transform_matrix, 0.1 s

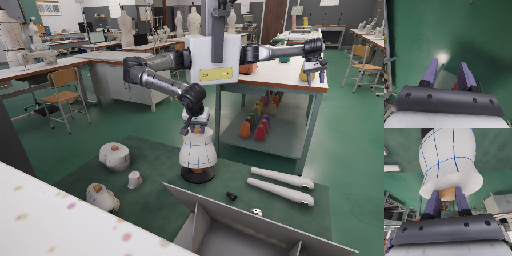R 547 -224 235, -34 18 -92, -46 -89 0, 32. L 403 422 334, 25 13 -96, -44 -86 -24, 43. Base. Camera 1317 -409 647, -87 18 -46, 22 98 -3
right matrix: 0.820 -0.459 -0.343 0.547 -0.422 -0.889 0.179 -0.224 -0.388 -0.002 -0.922 0.235; gripper: 0.032
left matrix: 0.859 -0.444 0.252 0.403 -0.486 -0.864 0.132 0.422 0.160 -0.236 -0.959 0.334; gripper: 0.043
base: 0.000 0.000 0.000

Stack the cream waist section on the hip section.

right matrix: 0.819 -0.459 -0.344 0.547 -0.425 -0.888 0.174 -0.224 -0.386 0.003 -0.923 0.234; gripper: 0.052
left matrix: 0.859 -0.446 0.251 0.403 -0.487 -0.863 0.132 0.422 0.158 -0.235 -0.959 0.334
